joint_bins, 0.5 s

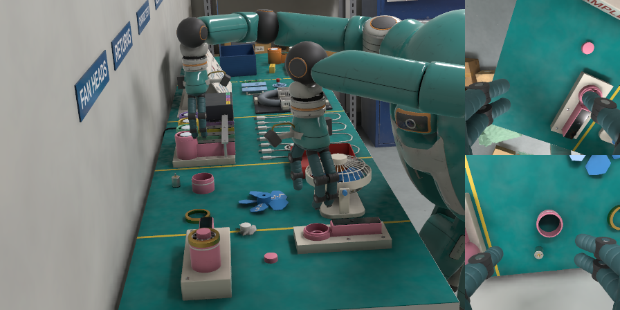R joints 98 72 -63 87 96 -97 -28, 552 -302 161, -1 1 -100, 41 91 1, 77, tips 0 -52 146, 12 42 144, -12 42 144. L joints 104 68 -66 97 -81 97 -37, 518 221 179, -1 0 -100, 0 -100 0, 78, tips 0 52 146, 12 -42 144, -12 -42 144. Torso joints 423. Base. Camera 1017 1204 661, -32 -88 -34, -93 36 -6

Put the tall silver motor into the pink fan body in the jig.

112 98 121 56 108 152 124 83 128 140 117 128 113 121 128 113 121 111 105 119 77 108 108 92 82 128 115 116 128 142 121 128 142 121 128 128 128 128
